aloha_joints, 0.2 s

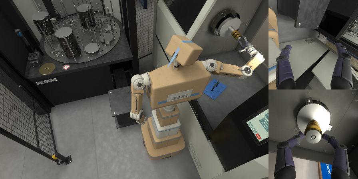R joints -56 62 76 61 -33 48 41, 301 -778 1347, 100 -1 0, 0 27 96, 53, tips 0 -35 146, 0 34 146. L joints -28 14 -37 52 31 27 -123, 146 267 776, 79 -12 -60, 59 40 70, 126, tips 0 75 146, 0 -74 147. Torso joints 720. Base. Camera -732 432 2433, 57 -9 -82, -24 -97 -6
[-0.494, 0.240, -0.642, 0.902, 0.544, 0.467, -2.139, 1.00, 0.000, 0.075, 0.146, 0.000, -0.074, 0.147, -0.977, 1.085, 1.323, 1.063, -0.576, 0.844, 0.715, 0.42, 0.000, -0.035, 0.146, 0.000, 0.034, 0.146, 0.720, 0.000, 0.000, 0.000]

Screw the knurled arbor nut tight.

[-0.490, 0.236, -0.641, 0.891, 0.543, 0.472, -2.138, 1.00, 0.000, 0.075, 0.146, 0.000, -0.074, 0.147, -1.015, 1.079, 1.301, 1.081, -0.486, 0.861, 0.272, 0.42, 0.000, -0.036, 0.146, 0.000, 0.035, 0.146, 0.722, 0.000, 0.000, 0.000]
